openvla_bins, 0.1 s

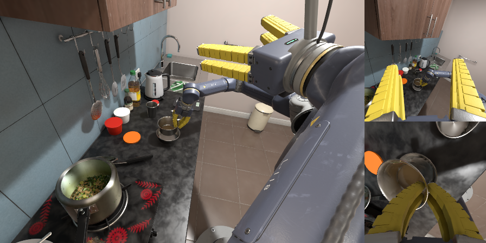R -31 25 1027, -33 75 58, 94 20 28, 1. L 99 -155 331, -38 -56 74, 89 -44 13, 110. Camera 782, 10 -77 -63

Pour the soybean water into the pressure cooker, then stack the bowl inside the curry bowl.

128 129 129 128 128 128 1 128 128 128 128 128 128 255
